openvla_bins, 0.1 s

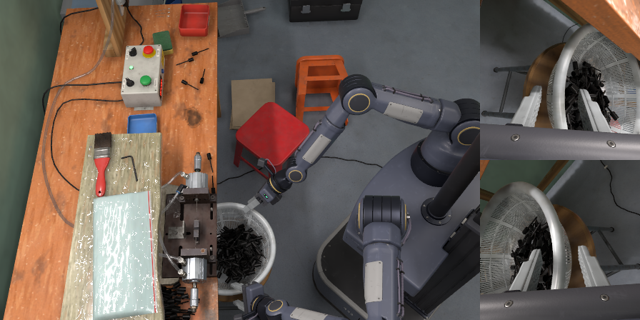R 32 154 1723, -66 56 50, 35 -37 86, 46. L -10 412 1570, -54 -5 84, -11 -99 -13, 46. Camera 2208, -4 -49 -87

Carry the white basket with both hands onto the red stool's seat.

123 132 131 128 128 128 90 123 128 135 128 128 128 86
